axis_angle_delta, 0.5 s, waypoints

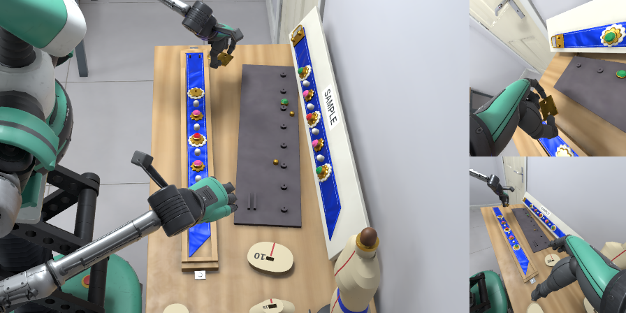R 391 -242 276, -21 37 -91, 80 60 6, 96, tips 15 -12 123, 21 106 124, 4 106 125, -13 107 122, -28 104 102. L 478 432 86, 0 0 -100, -53 -85 0, 25, tips 17 -20 107, 18 -75 108, 7 -45 63, -10 -43 57, -22 -42 52. Base. Camera 394 -1116 1305, 6 70 -71, 100 -6 2

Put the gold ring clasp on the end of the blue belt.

right position: 0.0 0.0 0.0; thumb: 0.0 0.0 0.0
left position: -2.4 3.3 0.1; rotation: 0.00 0.01 -1.00 21.3; gripper: 1.0; thumb: 0.1 -1.6 -0.5; index: 0.2 1.6 -0.6; middle: 0.0 0.0 0.0; ring: 0.0 0.0 0.0; little: 0.0 0.0 0.0
base: 0.0 0.0 0.0
